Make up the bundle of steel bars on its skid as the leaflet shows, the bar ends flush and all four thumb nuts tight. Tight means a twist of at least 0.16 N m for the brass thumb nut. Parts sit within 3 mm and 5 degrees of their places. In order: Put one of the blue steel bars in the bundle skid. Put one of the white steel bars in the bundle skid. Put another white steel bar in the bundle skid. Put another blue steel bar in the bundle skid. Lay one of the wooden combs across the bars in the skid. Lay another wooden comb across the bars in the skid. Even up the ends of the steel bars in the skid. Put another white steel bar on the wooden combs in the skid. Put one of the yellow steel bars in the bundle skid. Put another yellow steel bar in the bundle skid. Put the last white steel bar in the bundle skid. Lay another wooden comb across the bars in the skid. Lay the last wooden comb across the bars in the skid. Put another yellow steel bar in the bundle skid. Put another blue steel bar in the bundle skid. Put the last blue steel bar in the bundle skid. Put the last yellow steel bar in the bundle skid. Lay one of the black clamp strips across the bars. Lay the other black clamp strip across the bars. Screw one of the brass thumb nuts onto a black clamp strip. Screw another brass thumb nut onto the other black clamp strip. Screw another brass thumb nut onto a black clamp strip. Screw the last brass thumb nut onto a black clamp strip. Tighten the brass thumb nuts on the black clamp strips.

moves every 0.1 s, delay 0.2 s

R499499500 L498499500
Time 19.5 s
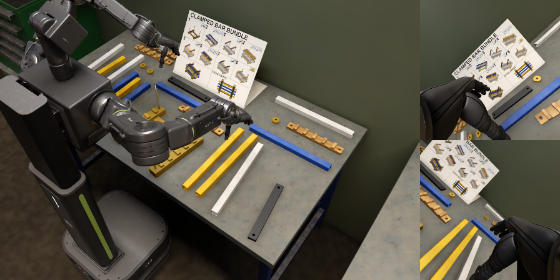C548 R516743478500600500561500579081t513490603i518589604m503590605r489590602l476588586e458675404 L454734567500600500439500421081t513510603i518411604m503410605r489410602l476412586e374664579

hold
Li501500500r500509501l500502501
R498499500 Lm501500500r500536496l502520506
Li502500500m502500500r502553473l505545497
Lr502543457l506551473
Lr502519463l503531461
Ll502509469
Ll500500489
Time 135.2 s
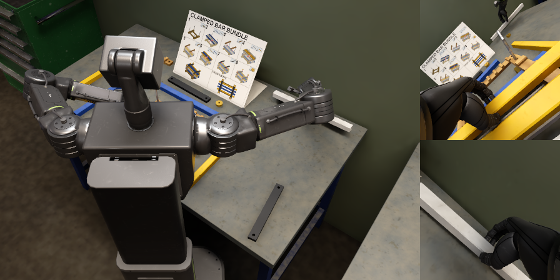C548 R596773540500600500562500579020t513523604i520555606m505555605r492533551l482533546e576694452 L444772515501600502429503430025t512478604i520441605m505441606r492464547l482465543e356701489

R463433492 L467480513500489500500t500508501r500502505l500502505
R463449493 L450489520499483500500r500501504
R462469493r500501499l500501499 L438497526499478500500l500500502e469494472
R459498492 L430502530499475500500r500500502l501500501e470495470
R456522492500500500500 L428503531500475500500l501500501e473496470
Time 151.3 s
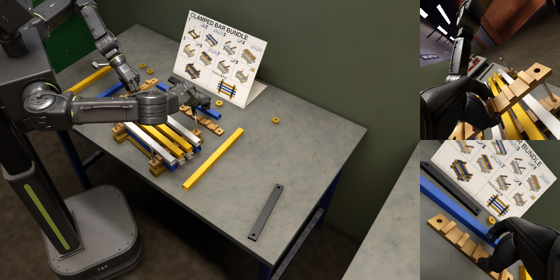C548 R483781539500600500567500574038t512514605i520565606m505565605r492534556l482532550e451698459 L418750534515597483431522569025t513480604i520442605m505442605r491464547l482465543e356694618

L502502497
L503502495500500501500
L504502495502500502500
L503501496504500505500
L501501497508500508500m500508498r500499500
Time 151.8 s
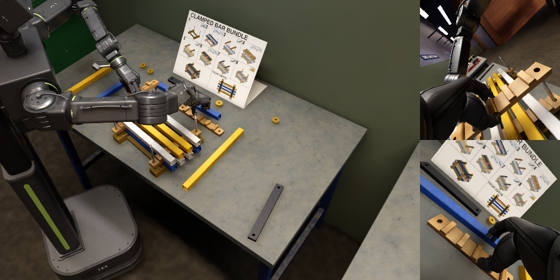C548 R483781540500600500567500574038t512514605i520565606m505565605r492534556l482532550e451698459 L419751533514597483431522569025t513480604i520443605m505442605r491464547l482465543e358695617

L500501497511500510500e524477488
L500502498510500509500
L500501499507500507500
hold
hold
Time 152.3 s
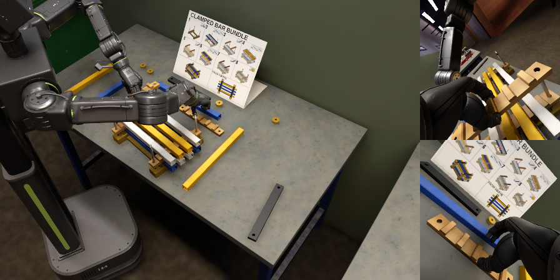C548 R483781539500600500567500574038t512514605i520565606m505565605r492534556l482532550e451698459 L419752533503600495430506571025t513480605i520443605m506442606r491464547l482465543e366687613

hold
hold
hold
R499508499t500503500i500498500m500498500 L498510499501500499500
R498517499t501508499i500496499m500496499r500500498l500501499 L498521499
R498524500t500503500i500498500m500498500r500500499l500501500 L498532499502500499500
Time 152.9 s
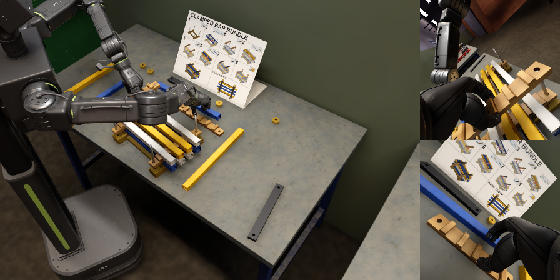C548 R483781539500600500567500574038t512514605i520565606m505565605r492534556l482532550e451698459 L419753533501600497430503571025t513480605i521443605m506442606r491464547l482465543e366687612

R499524500t500498500i500501500m500501500r500500501 L499536499
R499520500i500501500m500501500r500500501 L499533499501499498500
R498514499t500502500i500497500m500497500 L499526499501499498500t501484496i499507498m499506498
R499507499t500505500i500495500m500495500 L498515499t500495499i499503499m500502499
Rm500495500 L499506499t500501500i500499500m500499500
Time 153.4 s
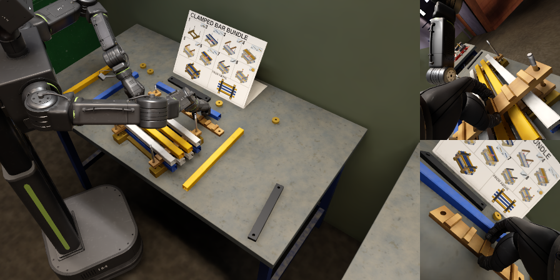C548 R483790540500600500567500575034t513516604i520563605m505563605r492534556l482533550e450705461 L419766533502600499429503571025t512480604i521443605m506442606r491464547l482465543e368699612

R499501500t500504500i500495500m500495500 Lt500502500i500499500
Rt500506499i499497499m500497499r500500499 Lt500502500i500498500m500498500
Rt501513497i499494499m500495498r500500497l500500498 Lt500502500i500498500m500498500
R499498499t502520494i499492498m500492497l501500498 L499497499t501503500i500497500m500497500
R498488496500498500500 L499487499t501502500i500498500m500497500r500500501l500500501e502487500
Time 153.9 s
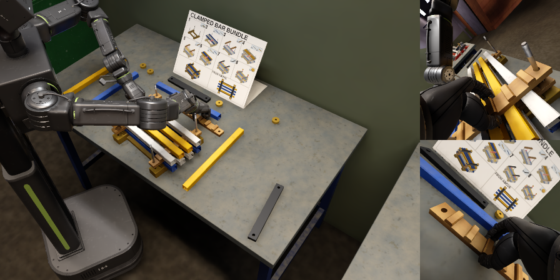C548 R483792540500600500567500574027t513519605i520559605m505559605r492534555l482533550e450706461 L419769533503600499429503570030t512483605i520440605m506440606r491464547l482465543e368700611

R497474492500494500500t502520494i499490497m499491497r500500498l501500498e504476488 L498476500m500498500r500502503
R493457484500487500500m499490497r500500498e506463477 L494469505t500499500m500500499r500503504l501502505
R489444476500480500500r500500498l500500498e505458463 L489469511r500501504l500501503
R486437469500475501500e501460452 L480478523r500500503e487484507
R484433467501471501500r500500498l500500498e496466447 L472490533500499501500r500500503l500500501e456486521
